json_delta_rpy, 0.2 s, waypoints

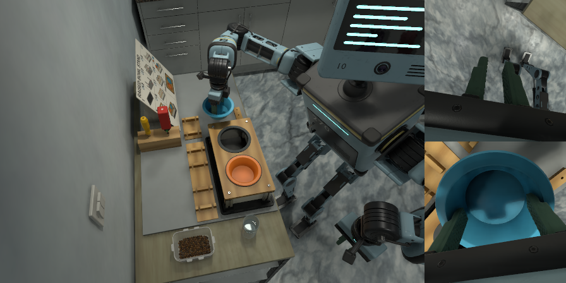R 415 -352 1022, 0 0 -100, -78 -63 0, 82. L 411 335 1052, 0 0 -100, 0 -100 0, 22. Base. Camera 834 319 1858, -29 -51 -81, -86 52 -2

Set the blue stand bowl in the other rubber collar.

{"right": {"position": {"x": 8.8, "y": 53.1, "z": 20.0}, "rotation": {"roll": 0.4, "pitch": -0.1, "yaw": -0.2}, "grip": 1.00}, "left": {"position": {"x": -0.4, "y": 0.9, "z": -0.3}, "rotation": {"roll": 0.0, "pitch": 0.0, "yaw": -0.7}}, "base": {"forward": 0.0, "left": 0.4, "turn_left": 0.0}}
